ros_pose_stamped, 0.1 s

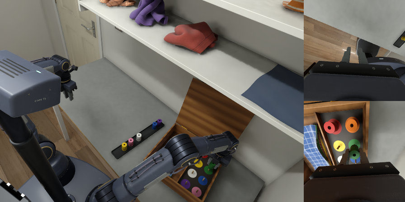R 489 -523 906, 1 0 -100, -13 -99 0, 29. L 361 317 1042, 0 0 -100, 0 -100 0, 23. Base. Camera -142 -393 1835, 65 28 -70, 48 -87 10
right_pose: {position: {x: 0.4893, y: -0.5225, z: 0.9057}, orientation: {x: 0.998, y: -0.067, z: 0.003, w: 0.001}}
right_gripper: {position: 0.0290}
left_pose: {position: {x: 0.3613, y: 0.3168, z: 1.0419}, orientation: {x: -1.000, y: 0.001, z: 0.000, w: 0.000}}
left_gripper: {position: 0.0229}
base: {forward: 0.0000, left: 0.0000, turn_left: 0.000}

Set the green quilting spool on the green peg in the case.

right_pose: {position: {x: 0.4891, y: -0.5221, z: 0.9008}, orientation: {x: 0.998, y: -0.067, z: 0.003, w: 0.001}}
right_gripper: {position: 0.0245}
left_pose: {position: {x: 0.3613, y: 0.3169, z: 1.0419}, orientation: {x: -1.000, y: 0.001, z: 0.000, w: 0.000}}
base: {forward: 0.0000, left: 0.0001, turn_left: 0.000}
